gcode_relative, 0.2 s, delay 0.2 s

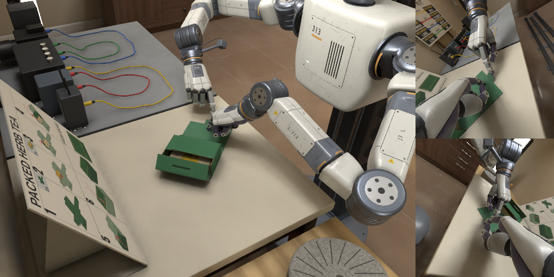R 411 -185 812, 3 10 -99, 25 96 10, 0, tips 33 78 94, 29 107 122, 5 40 64, -10 37 59, -22 38 55. L 425 -30 806, 3 -5 -100, -51 86 -6, 0, tips 33 -79 95, 29 -110 121, 6 -40 64, -10 -38 59, -22 -37 54. Base. Camera 875 646 1462, -39 -67 -63, -87 50 1

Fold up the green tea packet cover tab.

T1 G91 G1 X-3.8 Y-3.1 Z-1.0 A2.2 B-0.4 C0.2 S0.0
T1 M100 (index) 4.6 -6.0 2.7
